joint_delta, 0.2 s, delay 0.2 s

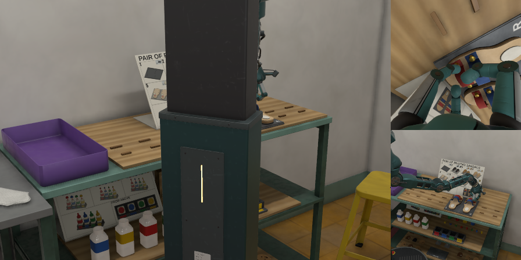R joints -17 59 40 -13 -60 -160, 701 164 66, 1 0 -100, -100 1 -1, 11, tips 0 2 151, 17 10 112, -17 10 113. Torso joints 585. Base. Camera -1228 -475 636, 86 40 -32, 42 -91 -1

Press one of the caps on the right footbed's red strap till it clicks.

R500500483498512506499t500497502i500500500m500500500 B500500500
